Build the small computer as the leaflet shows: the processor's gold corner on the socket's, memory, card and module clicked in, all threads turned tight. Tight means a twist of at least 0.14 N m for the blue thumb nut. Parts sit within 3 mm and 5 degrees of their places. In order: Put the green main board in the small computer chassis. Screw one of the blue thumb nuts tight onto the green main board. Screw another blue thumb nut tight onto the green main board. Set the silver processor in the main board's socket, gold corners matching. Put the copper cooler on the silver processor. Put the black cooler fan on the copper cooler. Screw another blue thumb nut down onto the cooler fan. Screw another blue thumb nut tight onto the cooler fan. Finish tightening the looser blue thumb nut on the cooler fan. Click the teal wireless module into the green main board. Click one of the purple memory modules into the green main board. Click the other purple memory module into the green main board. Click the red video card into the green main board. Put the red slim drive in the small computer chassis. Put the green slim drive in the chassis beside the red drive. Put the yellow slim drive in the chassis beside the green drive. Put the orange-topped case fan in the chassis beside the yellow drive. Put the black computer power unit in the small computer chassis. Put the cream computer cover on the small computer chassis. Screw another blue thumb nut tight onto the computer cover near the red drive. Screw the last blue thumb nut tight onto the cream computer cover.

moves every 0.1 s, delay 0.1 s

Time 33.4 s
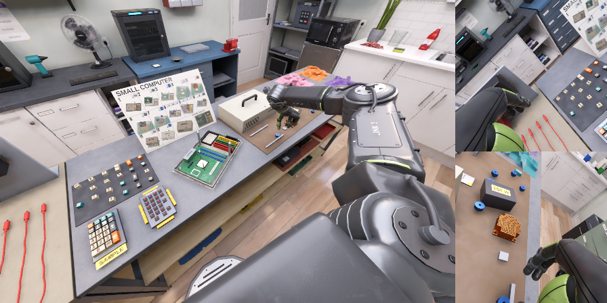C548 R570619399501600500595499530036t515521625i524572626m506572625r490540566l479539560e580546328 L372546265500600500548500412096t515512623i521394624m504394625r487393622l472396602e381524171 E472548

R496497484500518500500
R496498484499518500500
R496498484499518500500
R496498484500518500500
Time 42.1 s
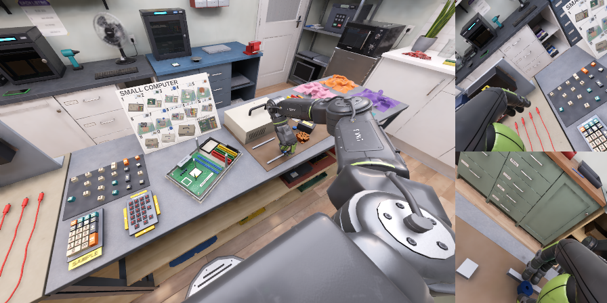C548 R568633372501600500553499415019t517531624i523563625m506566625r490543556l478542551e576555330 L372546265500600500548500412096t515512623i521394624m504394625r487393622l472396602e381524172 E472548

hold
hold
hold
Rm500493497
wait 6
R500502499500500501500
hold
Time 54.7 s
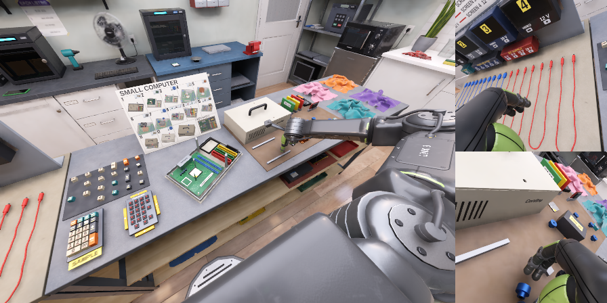C548 R568629377500600500548500588036t515521624i524572625m506573625r490540566l478539559e608550305 L356584244500600500589500455096t515512623i521394624m504394625r487393622l472396602e384578169 E472548

R481476486496489506500
R475482483496487507500 L500499499
R471486481495486508500
R471489480495485509500
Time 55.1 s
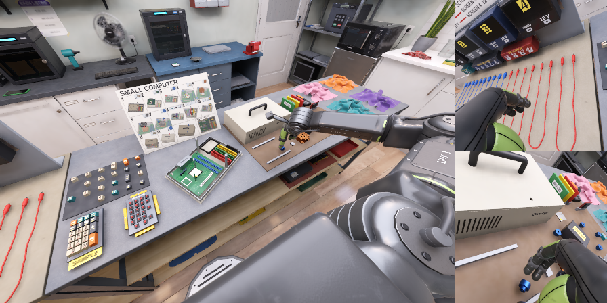C548 R558620371491599494532508594036t515521624i524572625m506573625r490540566l478539559e611550301 L356584244500600500589500455096t515512623i521394624m504394625r487393622l472396602e384578169 E472548

R472489481495485509500
R472490481496485510500
R470491480496485510500
R471493480496485510500
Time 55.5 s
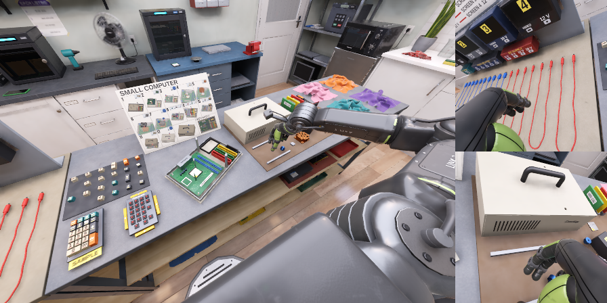C548 R545615362480597484508518598036t515521624i524572625m506573625r490540566l478539559e612550299 L356584244500600500589500455096t515512623i521394624m504394625r487393622l472396602e384578169 E472548

R471493481497486511500
R472494480498486511500
R472495480498486511500
R471495481498486512500
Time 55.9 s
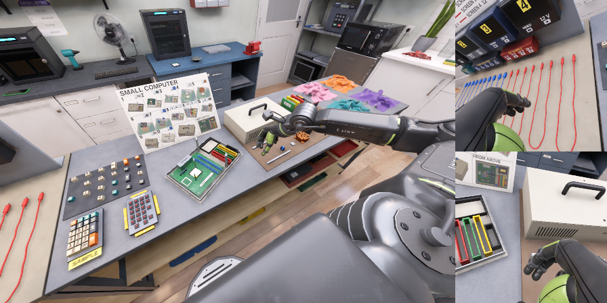C548 R531613353470592474483521596036t515521624i524572625m506573625r490540566l478539559e612550299 L356584244500600500589500455096t515512623i521394624m504394625r487393622l472396602e384578169 E472548

R473495482498487511500
R478496485498490509500
R485497489499493507500
R492498494499496504500
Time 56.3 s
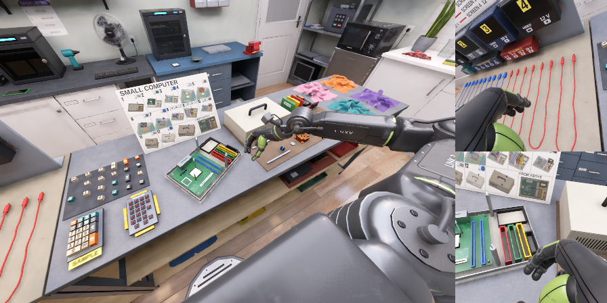C548 R520611345462586466463520591036t515521624i524572625m506573625r490540566l478539559e611550300 L356584244500600500589500455096t515512623i521394624m504394625r487393622l472396602e384578169 E472548

hold
R501500500500500500500
hold
hold
B499496501
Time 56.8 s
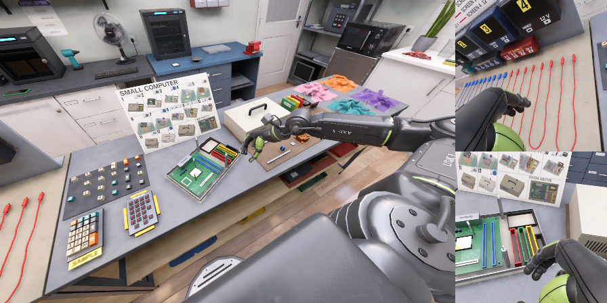C548 R519611344461585465461519590036t515521624i524572625m506573625r490540566l478539559e611550301 L356584244500600500589500455096t515512623i521394624m504394625r487393622l472396602e384578169 E472548

B498490504
R502499500 B497482507
B496475510
B495469512
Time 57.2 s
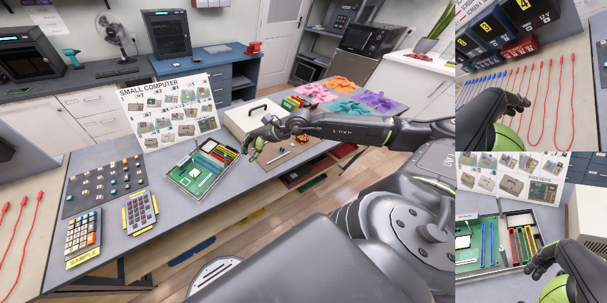C548 R520610345461585465461519590036t515521624i524572625m506573625r490540566l478539559e614550302 L356585244501600500589499455096t515512623i521394624m504394625r487393622l472396602e387578170 E472548

B494463515
B494456517
B493451519
B492448521
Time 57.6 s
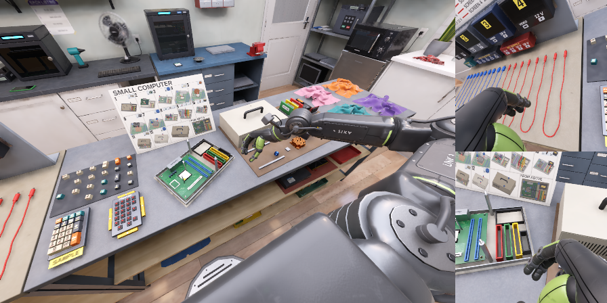C548 R519611345461585465461519590036t515521624i524572625m506573625r490540566l478539559e614550303 L356584244501600500589500455096t515512623i521394624m504394625r487393622l472396602e387578170 E472548

B491444523
B491440523
B491438524
B491436525
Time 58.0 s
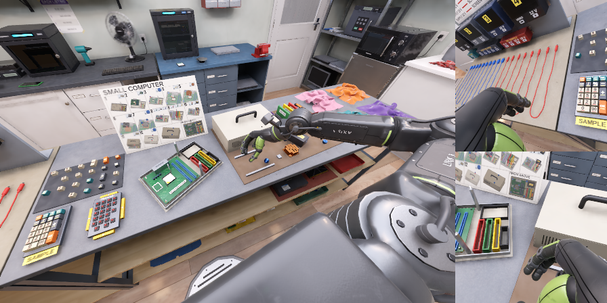C548 R519610345461585465461519590036t515521624i524572625m506573625r490540566l478539559e614550303 L356584244501600500589500455096t515512623i521394624m504394625r487393622l472396602e388578169 E472548

B491436526
B491436526
B491436525
B491439524
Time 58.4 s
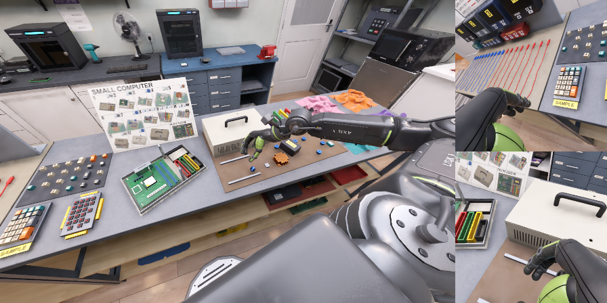C548 R519611344461585465461519590036t515521624i524572625m506573625r490540566l478539559e614550303 L356584244500600500589500455096t515512623i521394624m504394625r487393622l472396602e387578169 E472548

B491442523
B491444522
B492449520
B493454519
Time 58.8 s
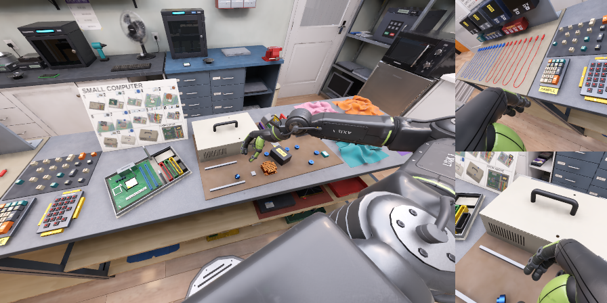C548 R519611344461585465461519590036t515521624i524572625m506573625r490540566l478539559e613550302 L356584244500600500589500455096t515512623i521394624m504394625r487393622l472396602e386578169 E472548

B494459517
B495464514
B496471511
B496478509
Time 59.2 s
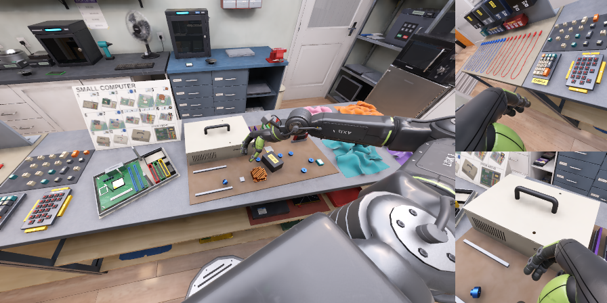C548 R518611344460585465461519590036t515521624i524572625m506573625r490540566l478539559e611550301 L356584244500600500589500455096t515512623i521394624m504394625r487393622l472396602e384578169 E472548

B497485506
B499492503
hold
hold
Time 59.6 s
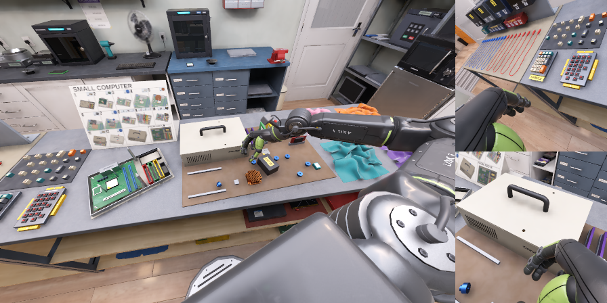C548 R518611344460585465461519590036t515521624i524572625m506573625r490540566l478539559e610550301 L355584244500600500589500455096t515512623i521394624m504394625r487393622l472396602e383578169 E472548

hold
hold
hold
hold
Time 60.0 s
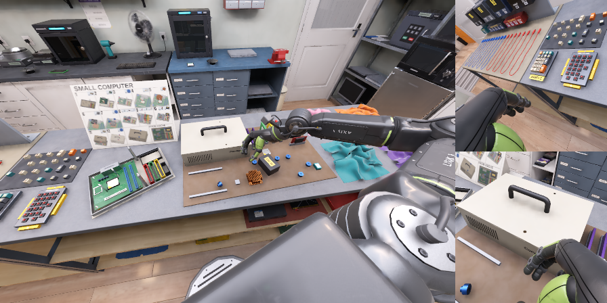C548 R519611344461585465461519590036t515521624i524572625m506573625r490540566l478539559e612550301 L356584244500600500589500455096t515512623i521394624m504394625r487393622l472396602e384578169 E472548

Rt500496501i500505502m500496498
Rt500486501i497516502m499483487
Rt500476501i495522501m499473469
Rt500473498i493523498m500477460
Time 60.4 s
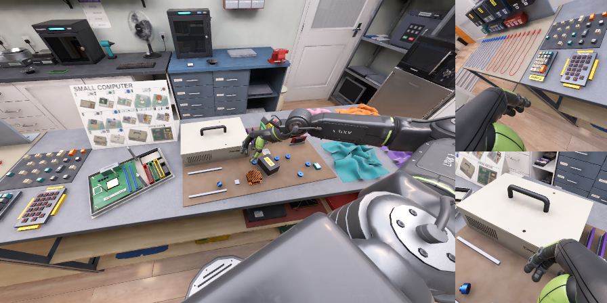C548 R519611344461585465461519590044t515513626i522584627m505560617r490540566l478539559e611550301 L356584244500600500589500455096t515512623i521394624m504394625r487393622l472396602e384578169 E472548

Rt500480497i494518496m501489467
Rm501497483
Rm501499494
Rm500501496
